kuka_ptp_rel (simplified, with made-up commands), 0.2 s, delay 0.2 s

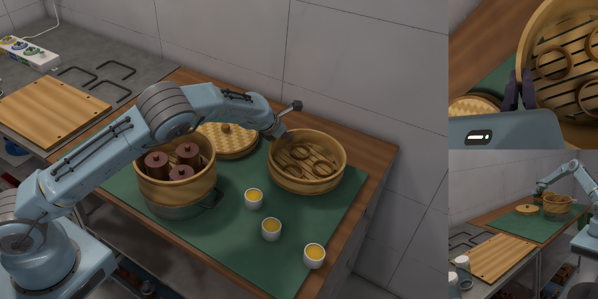R joints 39 55 30 79 -90 26 -116, 743 -295 91, 61 -31 -73, -47 -88 -1, 7. Torso joints 479. Camera -89 -676 865, 59 44 -68, 58 -81 -3

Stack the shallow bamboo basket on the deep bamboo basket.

PTP_REL {A1 -1.70, A2 -6.01, A3 -0.90, A4 3.21, A5 2.21, A6 5.47, A7 2.19}
GRIP(0.0)
